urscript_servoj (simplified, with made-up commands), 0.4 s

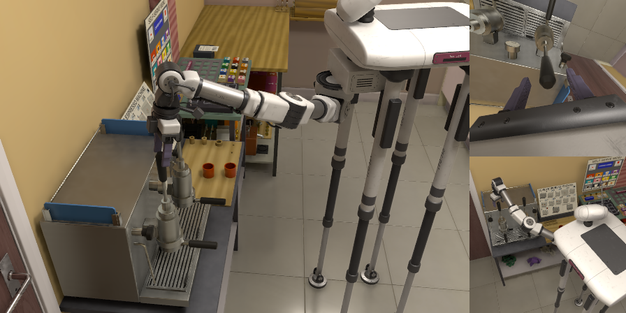R joints -53 111 76 45 87 104 170, 831 316 496, 18 6 -98, -26 96 1, 66. Torso joints 664. Base. Camera 782 1364 1211, -12 -81 -57, -99 15 0
servoj([-0.9185, 1.9371, 1.3195, 0.7790, 1.5249, 1.8180, 2.9652])
rq_move(103)
set_torso([0.664])
set_base([0.000, 0.000, 0.0000])

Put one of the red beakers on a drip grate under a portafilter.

servoj([-1.0071, 1.9403, 1.2391, 0.9528, 1.4383, 1.8884, 2.7782])
